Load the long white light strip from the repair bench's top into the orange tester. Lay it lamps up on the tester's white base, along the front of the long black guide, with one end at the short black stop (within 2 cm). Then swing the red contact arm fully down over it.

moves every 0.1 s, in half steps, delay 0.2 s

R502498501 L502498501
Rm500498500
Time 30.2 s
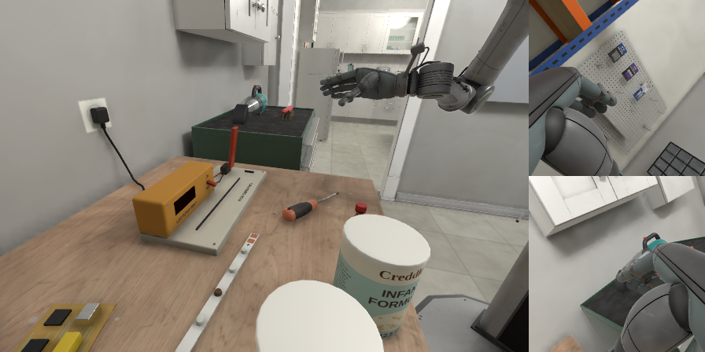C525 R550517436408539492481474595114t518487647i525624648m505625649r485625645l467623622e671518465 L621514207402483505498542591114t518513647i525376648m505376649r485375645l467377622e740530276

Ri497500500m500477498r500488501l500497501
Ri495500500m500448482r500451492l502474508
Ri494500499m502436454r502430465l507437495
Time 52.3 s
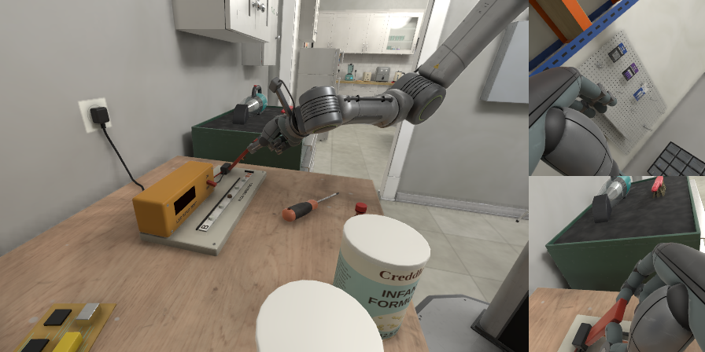C525 R494554410428567519525500597013t521534628i521575630m508553575r488551567l474549561e600518415 L621514208402483505498542591114t518513647i525376648m505376649r485375645l467377622e740530276

R528552497499500494500
R522550498
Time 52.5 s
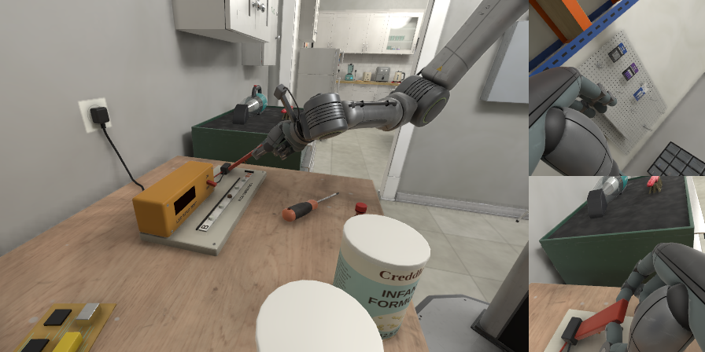C525 R497558409428567518525500597013t521534628i521574630m508553575r488551567l474549561e602519415 L621514208402483505498542591114t518513647i525376648m505376649r485375645l467377622e740530276

R516548498499500496500
R512542499499500496500
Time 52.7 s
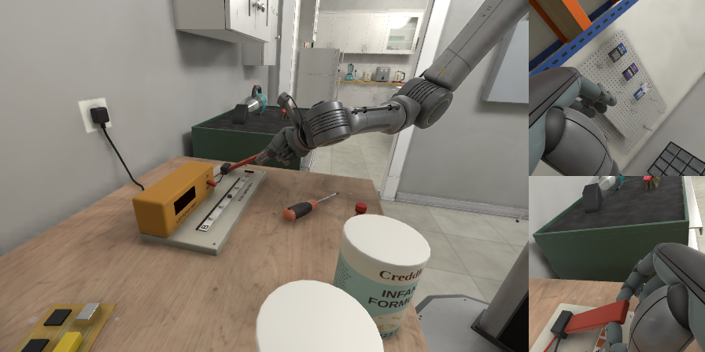C525 R499562409429568518525500597013t521534628i521574630m508553575r488551567l474549561e604520414 L621514207402483505498542591114t518513647i525376648m505376649r485375645l467377622e740530276

R510538499499500496500
R506530500499500496500
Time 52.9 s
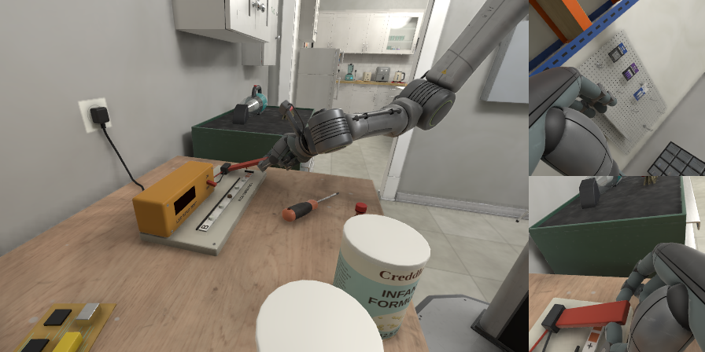C525 R500565409430569518525500597013t521534628i521574630m508553575r488551567l474549561e604521413 L621514207402483505498542591114t518513647i525376648m505376649r485375645l467377622e740530276

R505526503
R503520503
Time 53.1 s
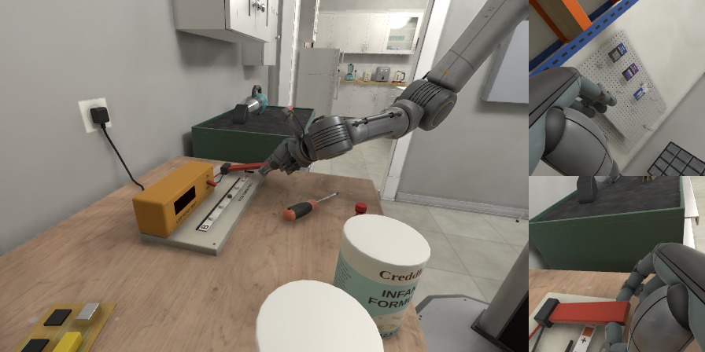C525 R501569409431570518525500597013t521534628i521574630m508553575r488551567l474549561e604521412 L621514207402483505498542591114t518513647i525376648m505376649r485375645l467377622e740530276

R503516503
hold
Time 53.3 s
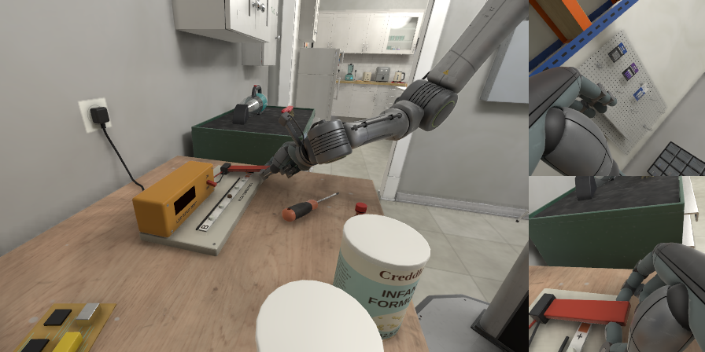C525 R501571409431570518525500597013t521534628i521574630m508553575r488551567l474549561e604521411 L621514208402483505498542591114t518513647i525376648m505376649r485375645l467377622e740530276

Rt500504498i501495499
Rt500501499i500498499
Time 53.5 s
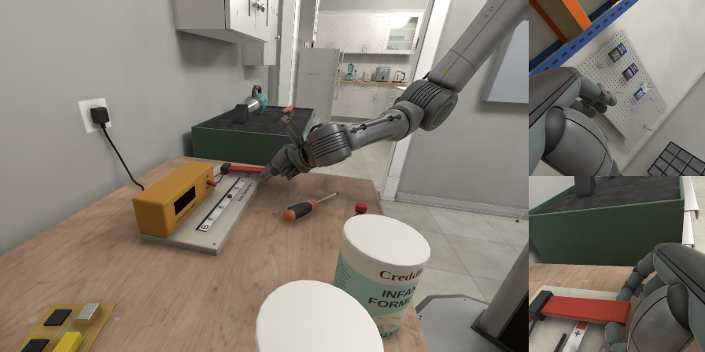C525 R501572409431570518525500597013t521534628i521574630m508553575r488551567l474549561e604520411 L621514207402483505498542591114t518513647i525376648m505376649r485375645l467377622e740530276

R502500501t500499500i500501500
hold
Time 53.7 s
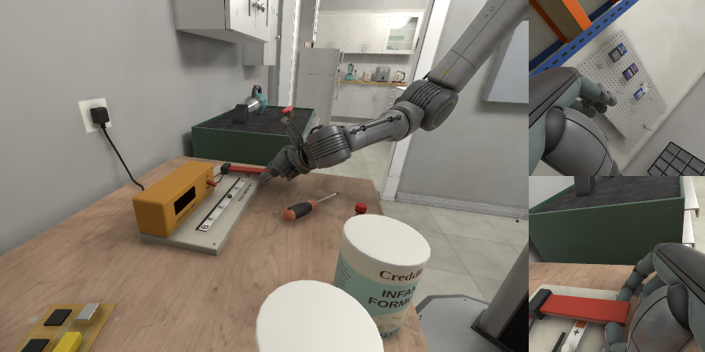C525 R501572408431570518525500597013t521534629i521575630m508553575r488551567l474549561e604520411 L621514207402483505498542591114t518513647i525376648m505376649r485375645l467377622e740530276

Rt500499500i500501500
Ri500501500
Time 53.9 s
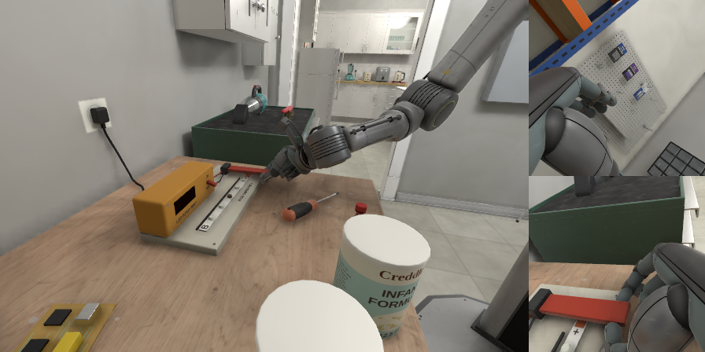C525 R501573409431571518525500597014t521532629i521575630m508553575r488551567l474549561e604520411 L621514207402483505498542591114t518513647i525376648m505376649r485375645l467377622e740530276

Rt499497499i499503499
Rt499493501i499508500m500499504r500498503l500499502
Rt498491500i499509500m500499507r500499504l501497504
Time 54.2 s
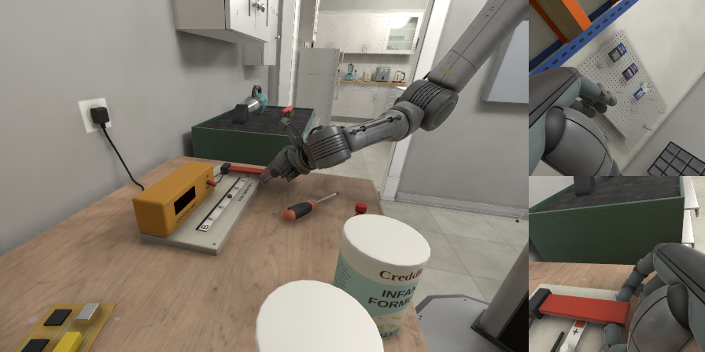C525 R501573409431571518525500597016t521531629i521576630m508553575r488551567l474549561e604520411 L621514208402483505498542591114t518513647i525376648m505376649r485375645l467377622e740530276

Rt499496499m500500507r500496506l501498506
Rt500500499m500500507r500499507l500499504
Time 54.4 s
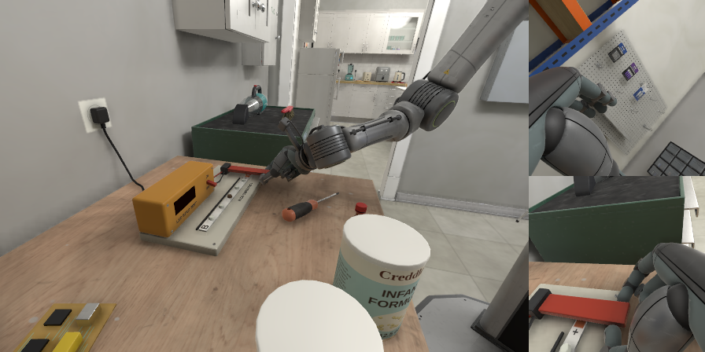C525 R501573409431571518525500597022t520527629i520581630m508553577r488550568l474549562e604520411 L621514208402483505498542591114t518513647i525376648m505376649r485375645l467377622e740530276

Rt500503499m500500506l500500502
R502496501m500499505r500501504l500500502
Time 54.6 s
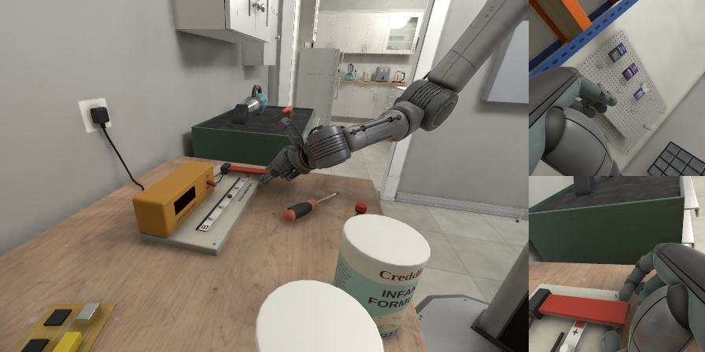C525 R501573409431571518525500597028t519524628i520585630m508553582r488548572l475547566e604520411 L621514208402483505498542591114t518513647i525376648m505376649r485375645l467377622e740530276

R504488501t500501500
R510474499t500498500i500502500m500500502r500500502l501500502
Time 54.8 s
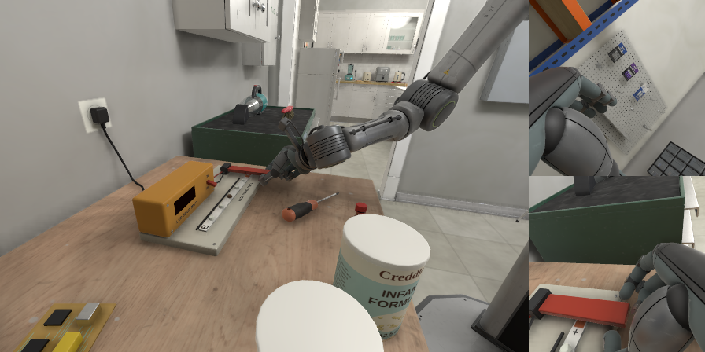C525 R501573409431571518525500597026t519525628i520586630m508552586r488548576l474547567e604520411 L621514208402483505498542591114t518513647i525376648m505376649r485375645l467377622e740530276

R519454501500494500500t499495504i499505503l501500502
R526436504499486502500t497492510i498508509r500499501
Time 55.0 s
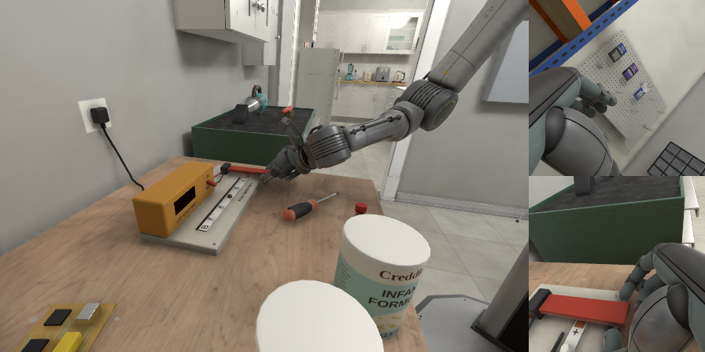C525 R501572409431571518525500597025t519526628i520586630m508552587r488548577l474547568e605521412 L621514208402483505498542591114t518513647i525376648m505376649r485375645l467377622e740530276

R533424508499474504500t498490514i499507512l500500502
R536420513500464508500t499491514i499509515
